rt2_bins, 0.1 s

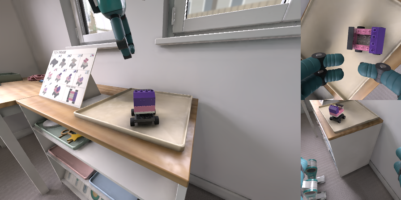R 364 -303 294, 22 82 -52, 97 -23 5, 126, tips 0 -75 146, 12 74 147, -12 74 147. L 379 295 221, 40 7 -91, -63 -70 -33, 18, tips 0 18 129, 12 -17 131, -12 -17 131. Base. Head 38 22. Camera 172 57 212, 73 57 -37, 62 -79 0

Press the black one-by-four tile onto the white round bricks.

1 128 128 128 128 128 128 0 128 128 128 128 128 128 128 128 128 128 128 128 128 128 128 218 128 128 128 128 128 128 128 128 128 128 128 128 128 128
